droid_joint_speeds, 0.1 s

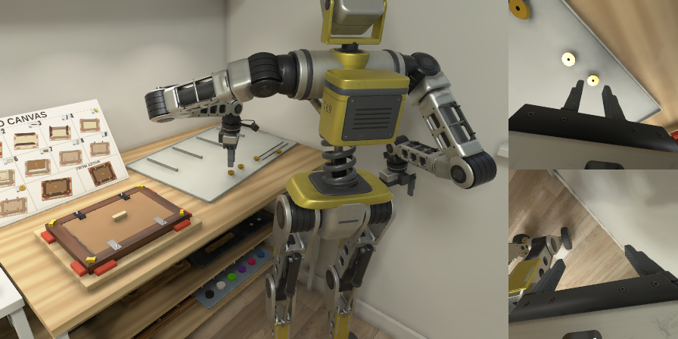R joints -52 12 5 135 0 -85 0, 113 -308 -16, -1 -20 -98, 11 -97 20, 110. L joints 43 64 -71 120 61 -79 130, 329 259 62, 0 0 -100, -96 27 0, 35. Torso joints 485. Base. Camera -826 439 637, 86 -20 -46, -21 -98 4

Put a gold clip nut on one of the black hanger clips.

[0.00, 0.00, 0.00, 0.00, 0.00, 0.00, 0.00, 0.00, 0.00, 0.00, 0.00, 0.00, 0.00, 0.00, 0.00, 0.68, 0.000, 0.000, 0.000, 0.00]
